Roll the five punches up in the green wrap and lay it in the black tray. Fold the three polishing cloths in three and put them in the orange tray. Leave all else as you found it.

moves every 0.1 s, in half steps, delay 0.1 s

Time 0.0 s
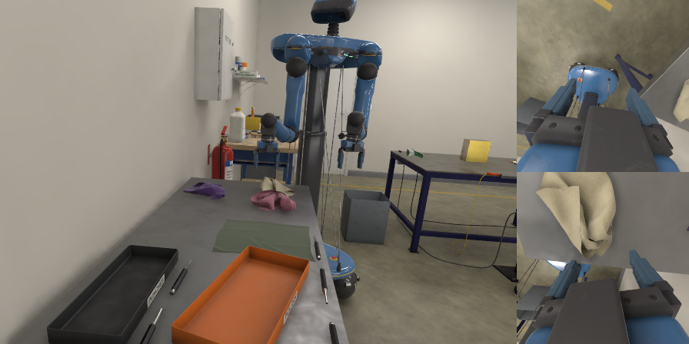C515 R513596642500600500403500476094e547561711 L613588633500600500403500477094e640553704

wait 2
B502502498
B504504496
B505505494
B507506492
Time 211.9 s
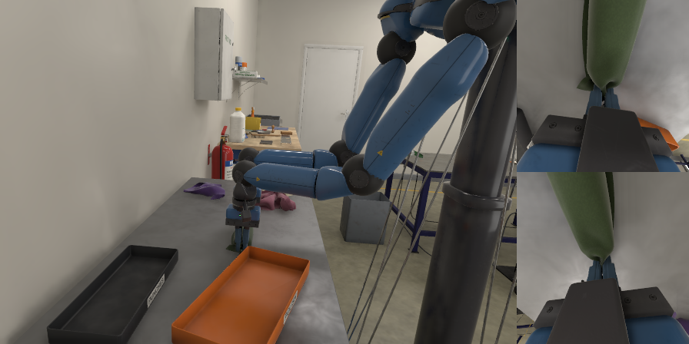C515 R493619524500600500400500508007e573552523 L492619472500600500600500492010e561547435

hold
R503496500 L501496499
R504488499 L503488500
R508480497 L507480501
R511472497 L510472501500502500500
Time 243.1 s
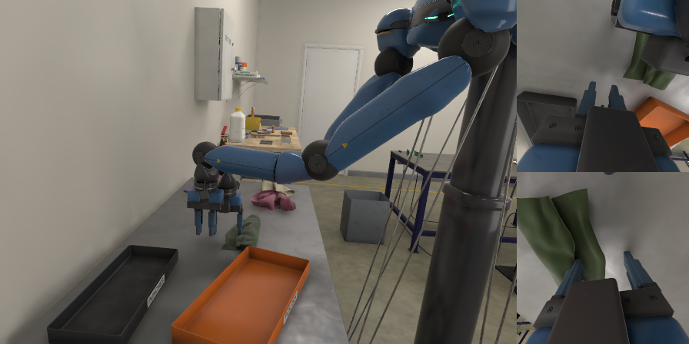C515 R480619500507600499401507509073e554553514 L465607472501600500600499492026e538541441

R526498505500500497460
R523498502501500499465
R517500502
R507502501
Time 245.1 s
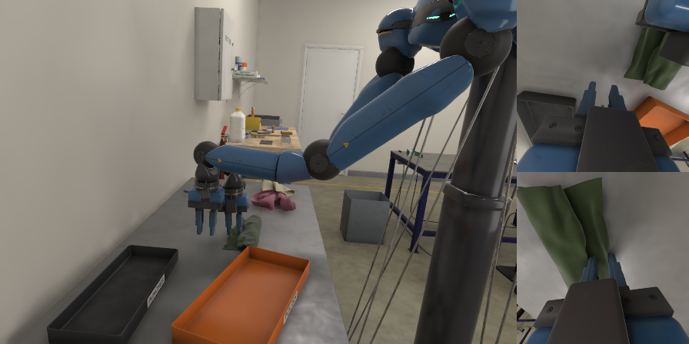C515 R485619501507600500401507509023e558556515 L465607472500600500600500492026e538541441

R500514500499500499500
R497512500499500499505 L496504501500500500500
R499512501
R497512500501500499505 L497504500500500500500
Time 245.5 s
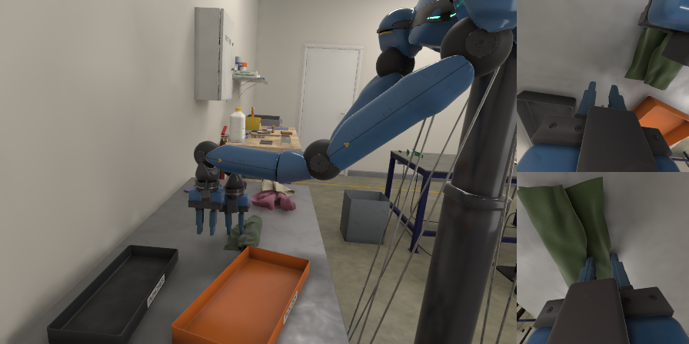C515 R486619501508600499401508509031e559556515 L465607472500600500600500492026e538541441

R500512500 L496502499
R497512500500500500505
R499512501
R497512500499500499505
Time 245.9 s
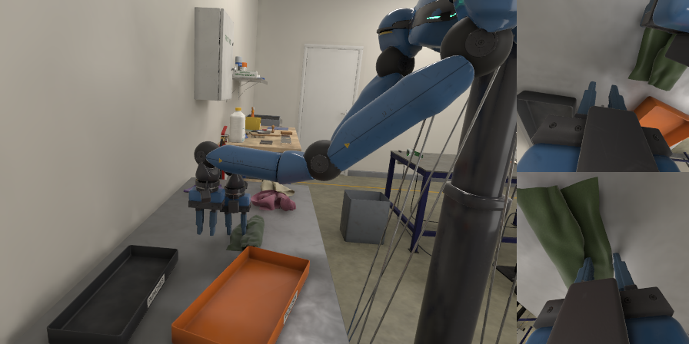C515 R486619501508600500401508509039e560557515 L465607472500600500600500492026e538541441

R500512500
R497512500500500500506
R500512500
R497512500501500499505
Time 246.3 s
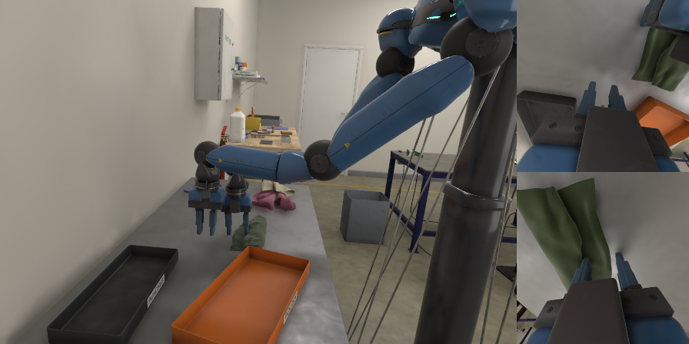C515 R487619501507600500401507509047e561557515 L465607472500600500600500492026e538541441

hold
R497512500499500499505
R500512500
R500512500501500499505
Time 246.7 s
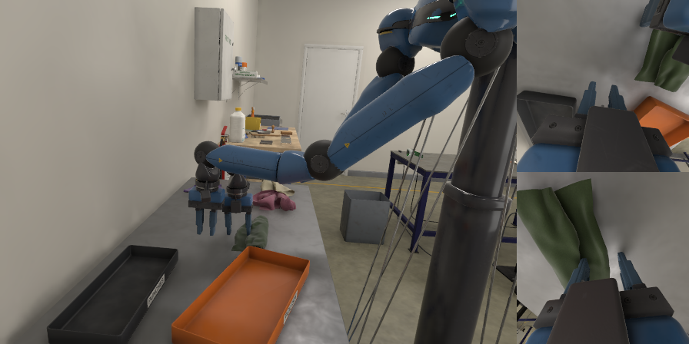C515 R488619501507600499401507508055e562558515 L465607472500600500600500492026e538541441

hold
R499512501
R500512500
R503512500
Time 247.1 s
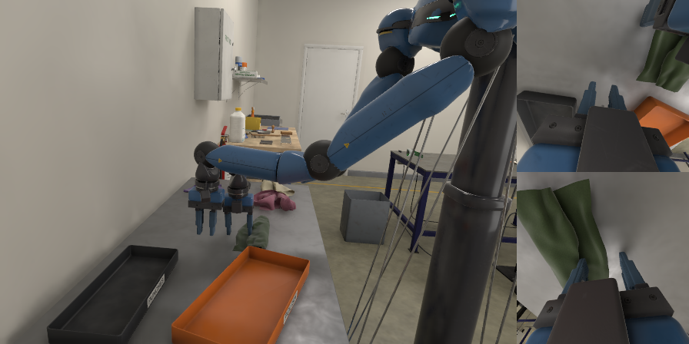C515 R489619501507600500401507509059e563558515 L465607472500600500600500492026e538541441

R503514500
hold
hold
hold
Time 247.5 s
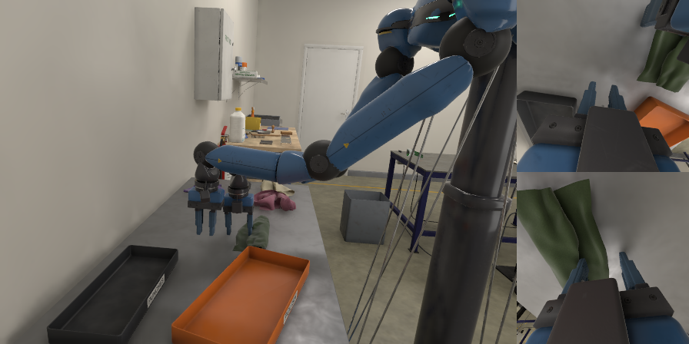C515 R489619501506600500401506509059e563558515 L465607472500600500600500492026e538541441

hold
R501506501499500496496 L501504501
R501498501 L503504503
R499488501501500499500 L509506503
R500478503501500501500 L513506504
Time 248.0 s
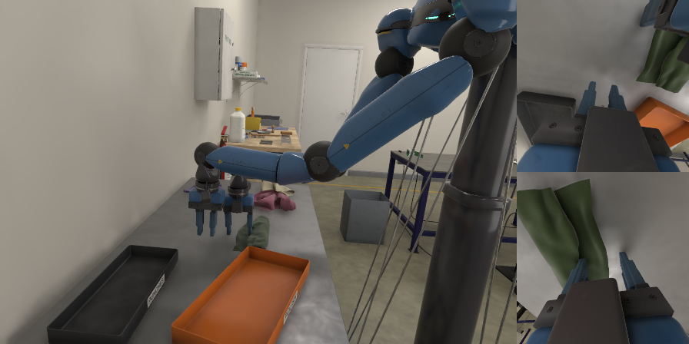C515 R489619501507600499401507508060e563559515 L465607472500600500600500492026e539542440

R502478510500500506500 L526506508
R505484518500500506471 L537506513
R505488527500500506500 L549510522
R505492535502500507500 L553512529
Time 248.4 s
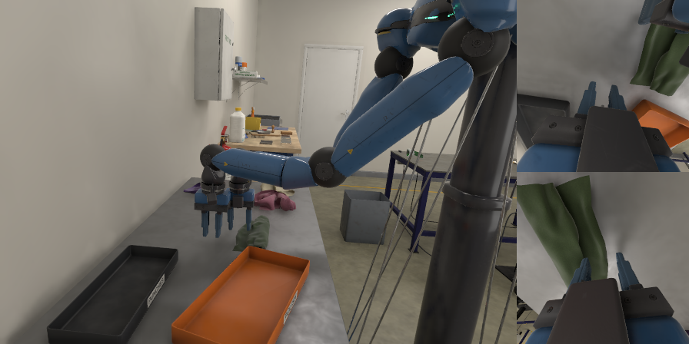C515 R489615503504600500400504509041e565559516 L471609474500600500600500492026e543546440

R506496537502500507500 L553514529
R506498534 L549516527
R506502528500500503500 L542518526
R503506523 L534518525
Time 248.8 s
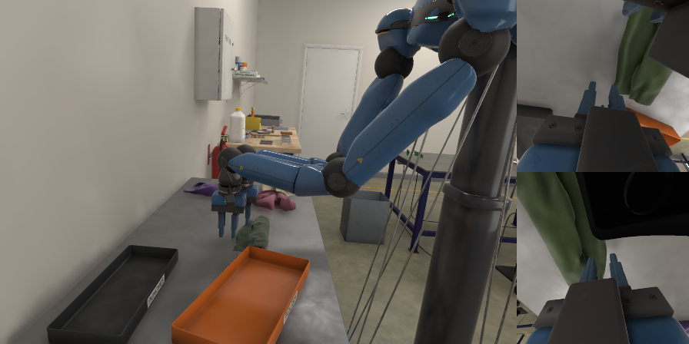C515 R490614511500600500400500509026e569562519 L482612480500600500600500492026e552552441

R503512517 L526518522
R503518511 L517518517
R502518507 L509518508
R500518503 L504518501
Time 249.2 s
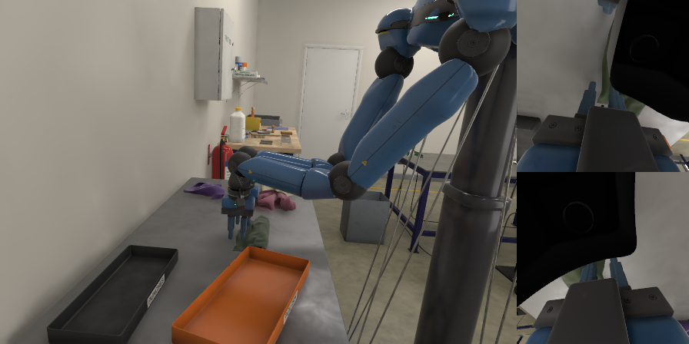C515 R491616515499600500400499508026e571562520 L488616484500600500600500492026e555553442

R500516500 L501516499
R501512499 L500512500
hold
L500500500
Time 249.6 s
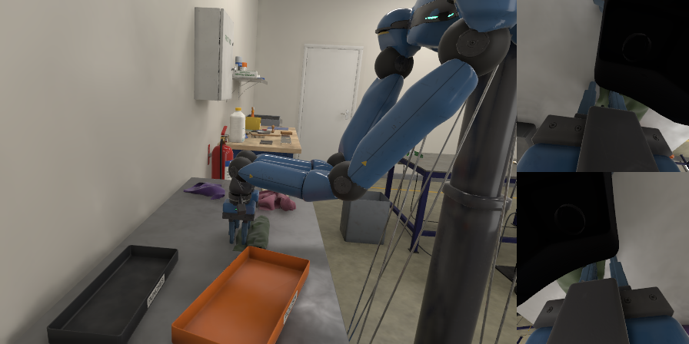C515 R491619515499600501400499509026e571562520 L488619485500600500600500492026e555553442

R500504500
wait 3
L500502500
L500504500
L500506500
L500508500
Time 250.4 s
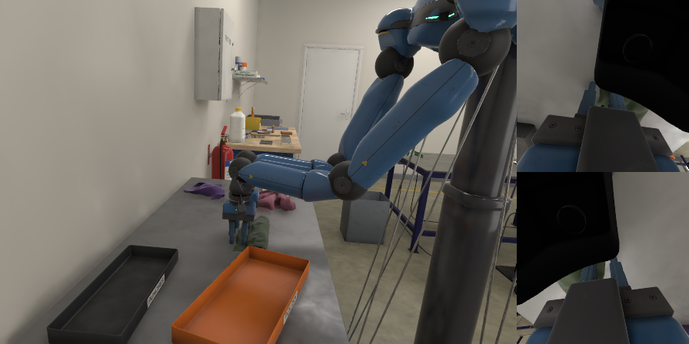C515 R491619515499600501400499508026e571562520 L488620485500600500600500492026e555553442

hold
hold
R500506500500500500496 L500506500500500500496
R503506500 L501506499
R506504500499500499492 L504506499500500500492
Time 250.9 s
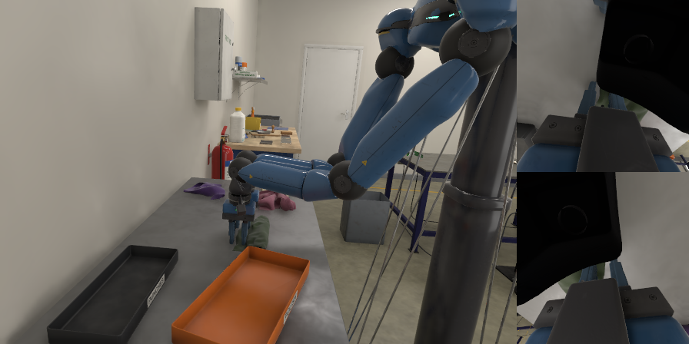C515 R491619515499600501400499508026e571562520 L488620485500600500600500492026e555553442

hold
R503504500500500500495 L506506500500500500489
hold
R503504500500500500497 L504506499500500500495
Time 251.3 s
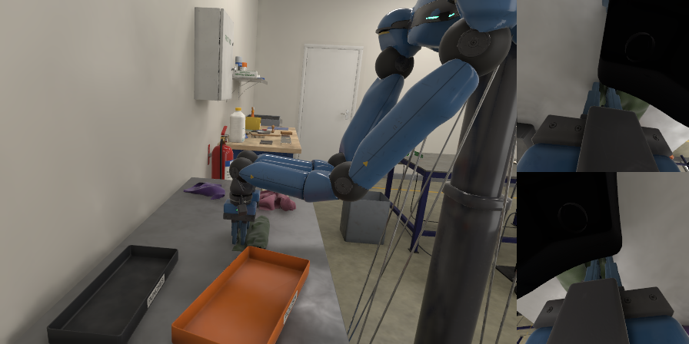C515 R492620515500600500400500508013e572562520 L489620485500600500600500492015e556554442

R506504500 L506506500
R506506500500500500497 L506508500500500500497
hold
R503504500500500500497 L504508499500500500497
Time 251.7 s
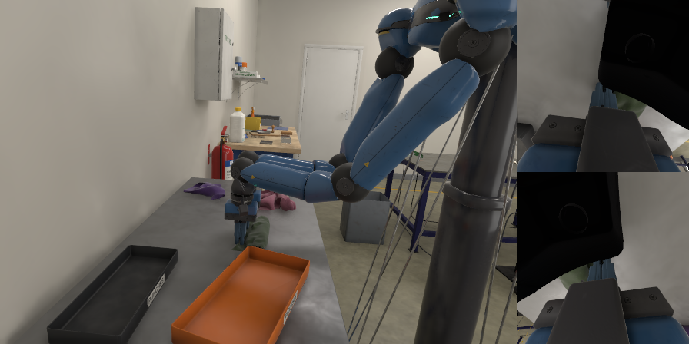C515 R493620515499600500400499508005e572563520 L490620485500600500600500492004e557554441

R504504499 L504508499
R504506499 L506508497
R506506500 L507508498
hold
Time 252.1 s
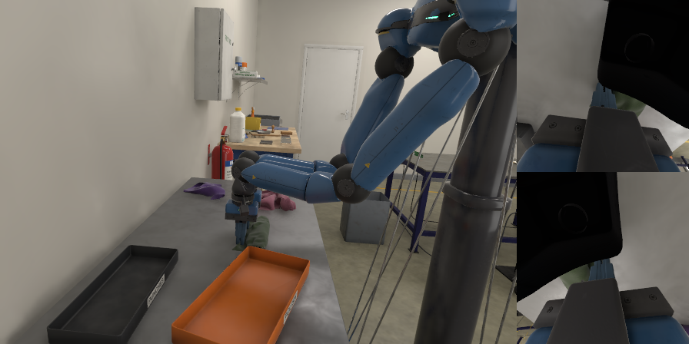C515 R493620515499600500400499508002e573563520 L490620485500600501600500492002e557555441

hold
R503504500
hold
R500506500
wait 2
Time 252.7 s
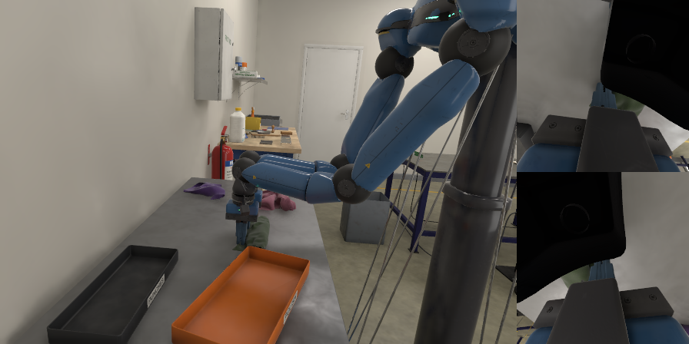C515 R494620515499600500400499508002e574563520 L491620485500600500600500492002e557555441

hold
R499502501 L501504499499500499500
R496498501 L499500499
R492496500 L494496500
R486494500 L486494500
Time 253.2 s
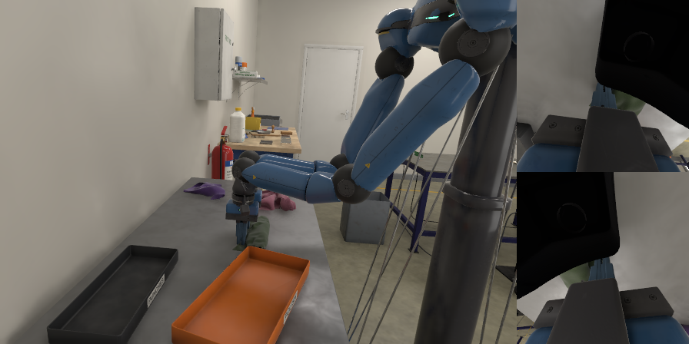C515 R493619515499600500400499508002e573563520 L491620484500600500600500492002e557555441

R468494502500500506500 L468494502500500506500
R446496504500500511500 L446496504500500511500
R429498507500500517500 L431498506502500518500
R421498507502500521500 L422498506502500521500
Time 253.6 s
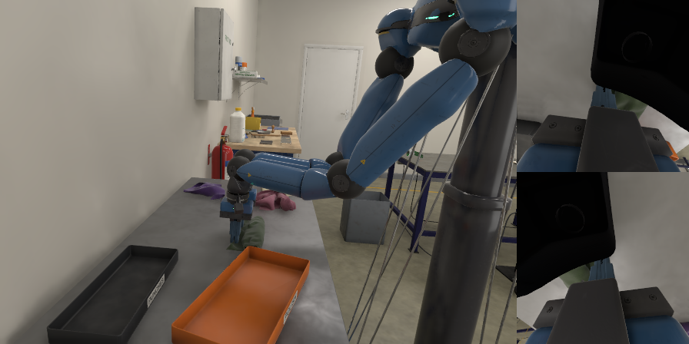C515 R486618515496600500400496508002e568561520 L484619485496600500600504492002e553552443

R427498504503500523500 L427500507502500521500
R438498504502500521500 L436498505502500521500
R443498504502500521500 L443498504502500521500
R449496504500500520500 L449498504502500521500
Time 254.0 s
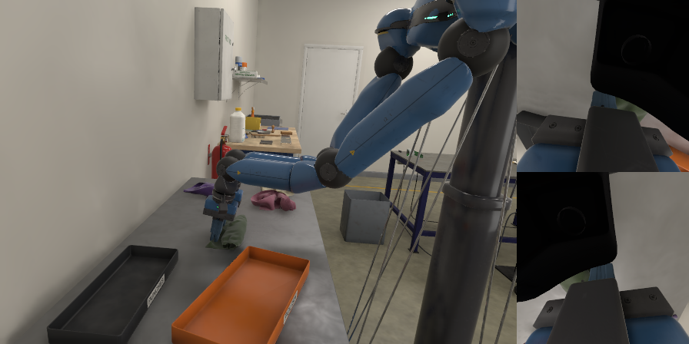C515 R469618517480598502402479508002e561557520 L467619486480598501598520492002e546545446

R462496502502500516500 L460498504502500516500
R475498503502500510500 L473498502502500510500
R487496502500500506500 L489492500500500506500
R500490500 L501490499
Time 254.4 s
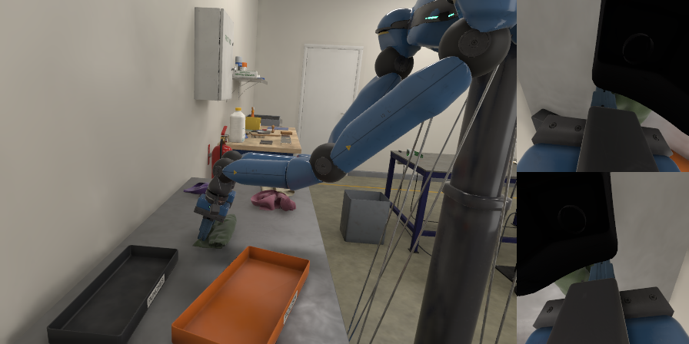C515 R462618517471596503405471508002e559556520 L459618487471596503595529492002e544543447

R508482500500500503500 L508484500500500503500
R511476500 L510476501
R513474498500500503500 L513474498
R511474497 L513472498500500503500
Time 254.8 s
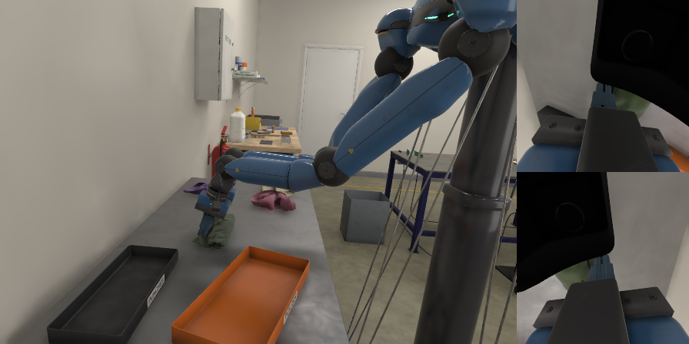C515 R463614517469595502405469508002e561558520 L460615487469595503595531492002e546546445

R511476500 L511476500
R511476500501500501500 L510478498
R511476500 L511478497
R513478498 L513478498
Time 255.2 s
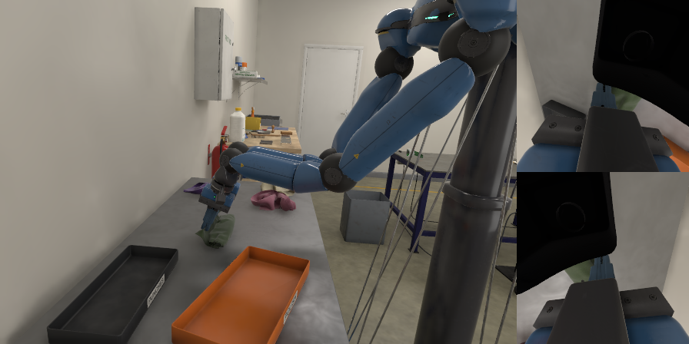C515 R465609517467594503406467508002e564559520 L462609487468595503594533492002e550549444

R513478498 L513476501
R513476498499500501500 L514476500500500503500
R513474498500500503500 L514476500
R514474500 L514476500
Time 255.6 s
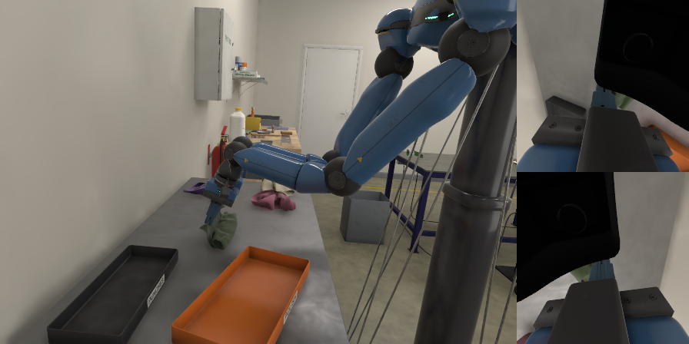C515 R468604517467594503406467508002e566560520 L465604487467594503594533492002e553552443

R516474498 L516472498
R518470498500500503500 L518470498500500503500
R521466498 L518466498
R523464500500500503500 L521466498500500503500
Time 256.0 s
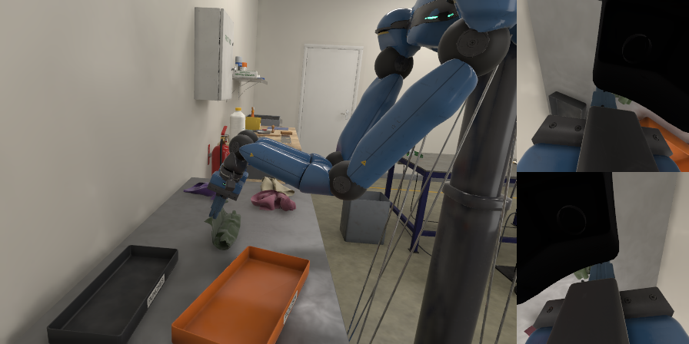C515 R471598517465594503407465507002e569562520 L469598486466594503594534492002e556554442

R521466498500500503500 L523468497500500503500
R518470498500500503500 L520470497500498503500
R514478500 L514478500500500503500
R510486498 L508486500
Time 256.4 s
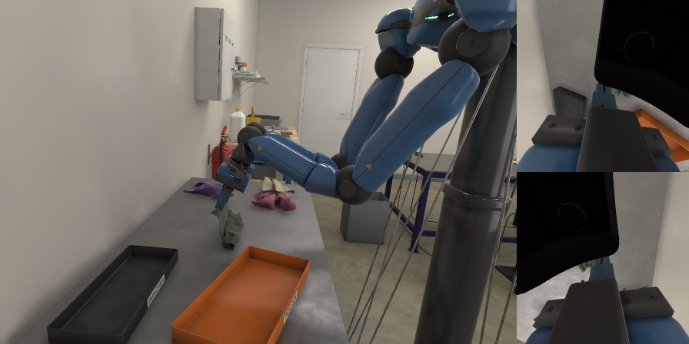C515 R476591516463593503407463507002e573563520 L473591486464593503593536493002e559556441

L503492500
hold
R500498500
hold
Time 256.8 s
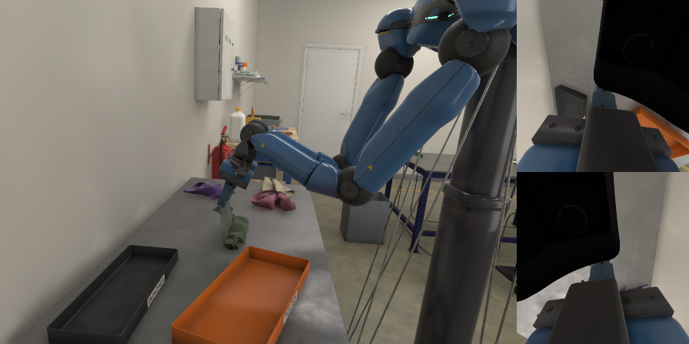C515 R477589516463593503407463507002e573563520 L474589486463593503593537492002e560556441

hold
hold
hold
hold
R504496501500500503500 L506496500
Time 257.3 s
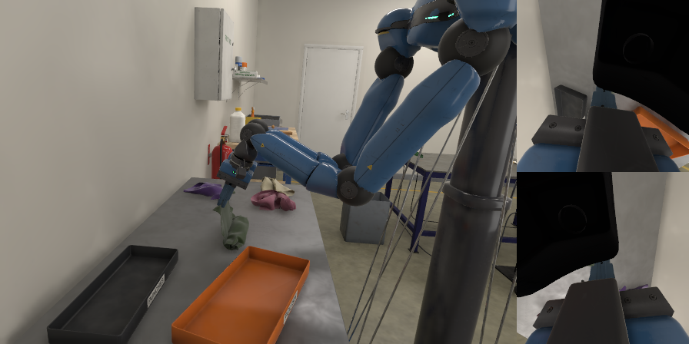C515 R477589516463593503407463507002e573563520 L474590486463593503593537492002e560556441

R508494500 L510492498500498503500
R516488498500500503500 L516488498
R521482498499500504500 L520484500499500504500
R525480499500500506500 L525480499500500506500
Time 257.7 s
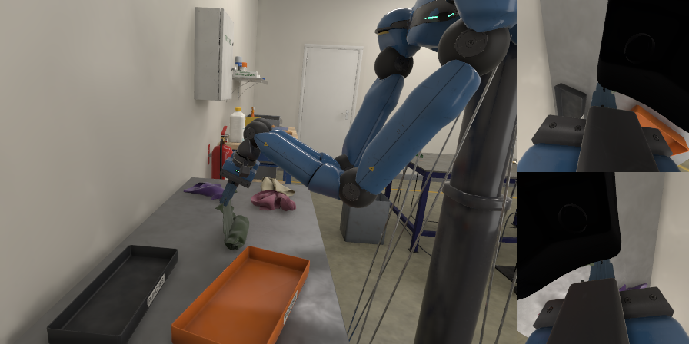C515 R479587516461592503408461507002e575564520 L477588486462592503592538493002e561557440

R527480498500500506500 L527480498500500506500
R527482498 L527482498500500506500
R527484498500500503500 L525484499
R525484497500500506500 L524484498500500503500
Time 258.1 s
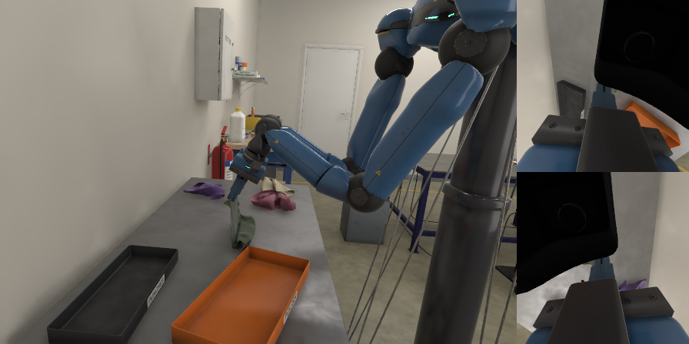C515 R485583516458591503409458508002e580565520 L482584485458591503590542493002e566559439

R525486497 L525486497500500506500
R527486498501500504500 L530486498500500506500
R530486498501500504500 L530486498
R528486499500500506500 L527486498500500503500
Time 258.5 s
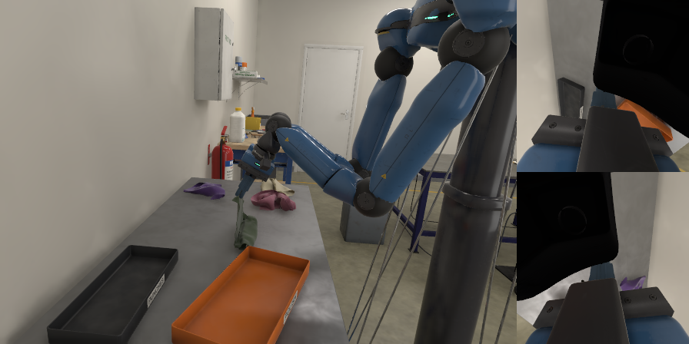C515 R492580515455589504411455507002e587567521 L489580485455589503589545493002e571562437

R525490499 L524490498500500506500
R518492498500500503500 L518494498
R513494498 L513494498
hold
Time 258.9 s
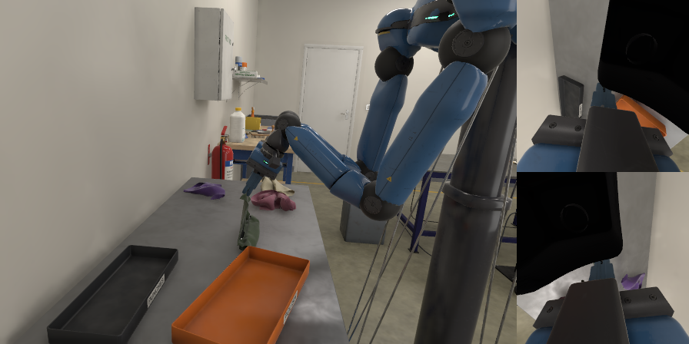C515 R496578515453588504412453507002e591568521 L493578485453588503588547493002e574563436

hold
L500500500
hold
hold
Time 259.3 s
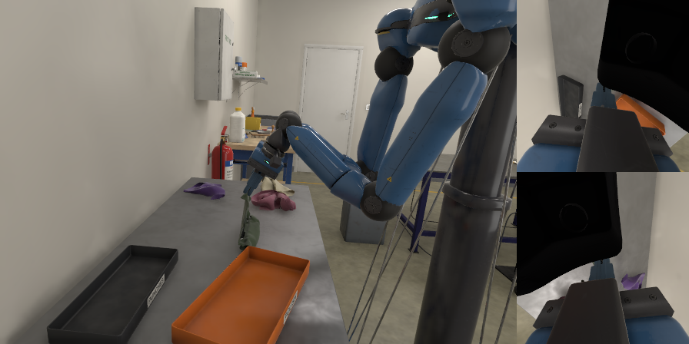C515 R496578515453588504412453507002e592568521 L493578484453588503588547493002e574563436

hold
hold
hold
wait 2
R480504500 L479504502501500501500
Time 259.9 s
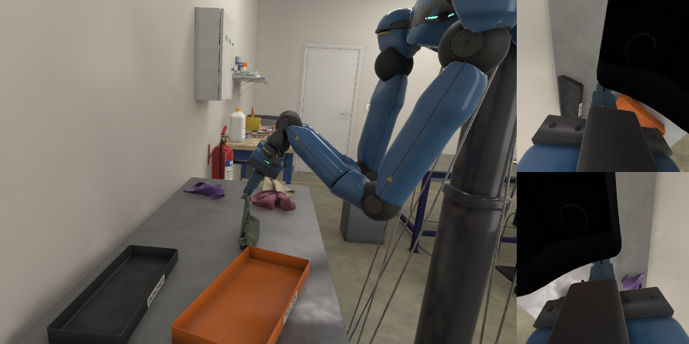C515 R496578515453588504412453507002e592568521 L493578484453588503588547493002e574563436

R456510502 L458510504
R438516504 L439516505
R429522504 L428522506
R434526506 L434524506
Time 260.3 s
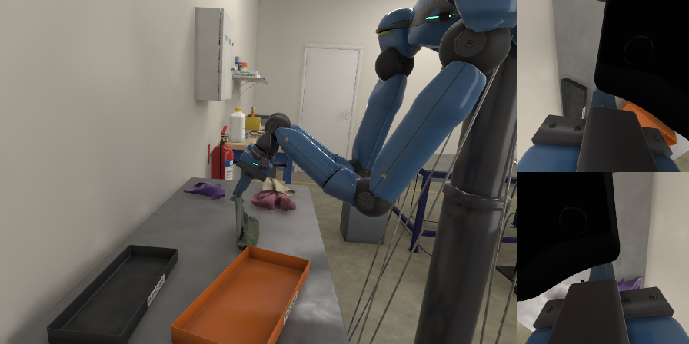C515 R486581515453588504412453507002e585567521 L483581485453588504588547493002e570561437

R445526505 L445526503
R452528504 L453528502
R456532502 L458530504
R460534504 L459534505
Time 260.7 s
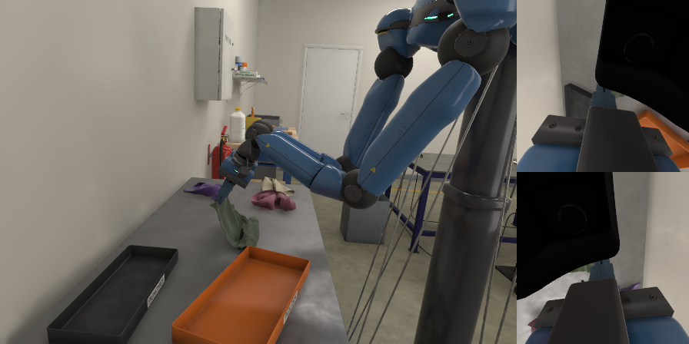C515 R473588516453588504412453507002e576564520 L471588486453588504588547493002e562558440

R462538505 L460538504
R463540504 L462540502
R466544503 L466542503
R469544501 L470544502500500503500
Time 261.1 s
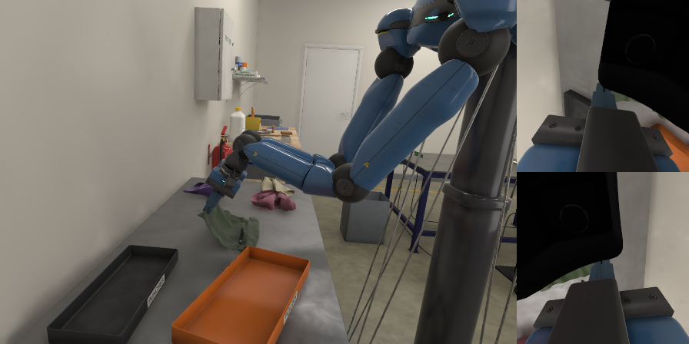C515 R465597517453588504412453507002e571562520 L462597487453588504588547493002e557554442

R473546502500500503500 L473546502
R479544502 L477544500501500504500
R483540500500500503500 L483542500
R489538500500500503500 L490538502
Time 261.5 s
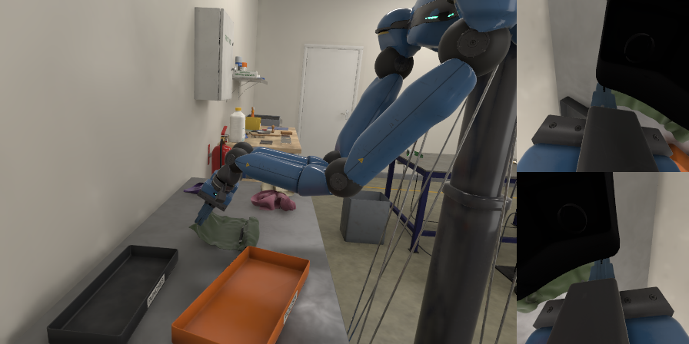C515 R459607518452588504412452507002e567561520 L457607487452587504587548493002e553552443

R494536500500500503500 L493534502500502503500
R497534500 L497534500
R497530500500500503500 L497532500500500503500
R497522500 L497524500
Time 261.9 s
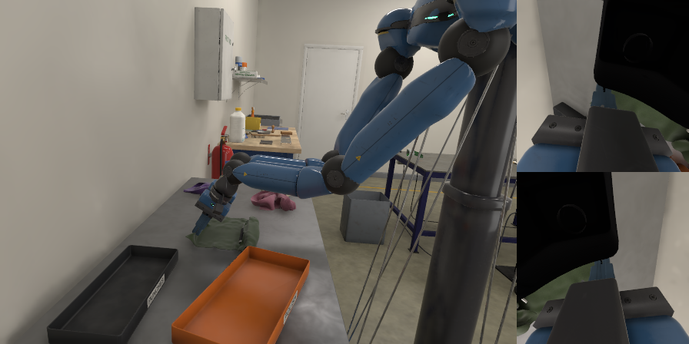C515 R458615518451587504413451507002e566560520 L455615488451587504587550493002e551550444

R500516500501500501516 L500514500500500500516
R500504500 L500504500
R500498500 L500496500
hold
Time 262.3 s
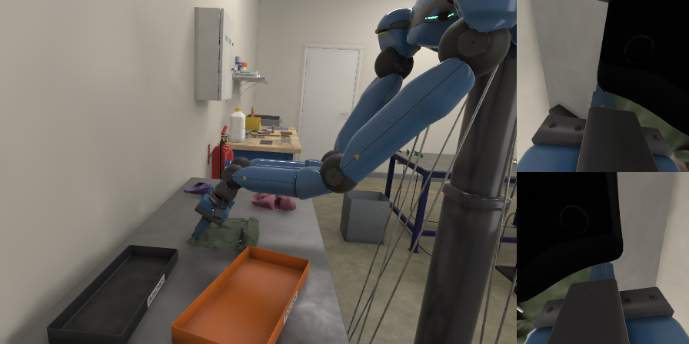C515 R457617518450587504414450507004e566560520 L454617488450587504586550493002e550549444

hold
hold
L499498501
R492500500500500503500 L490498502500500503500
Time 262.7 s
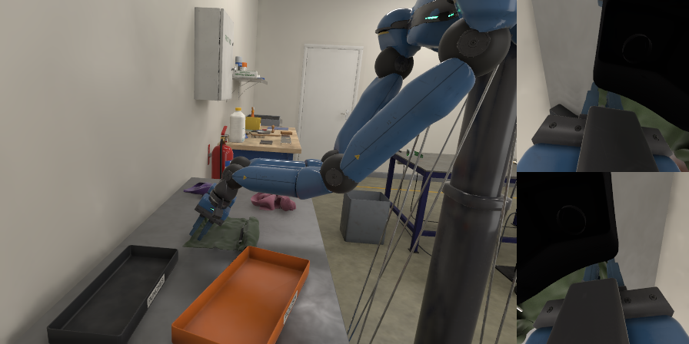C515 R457617518450586504414450507018e566560520 L455617488450587504586550493018e550550444

R483498500 L482498502500500506500
R479498502500500503500 L479500502501500504500
R477498503500500506508 L480498500500500503508
R487490502500500503500 L486488500
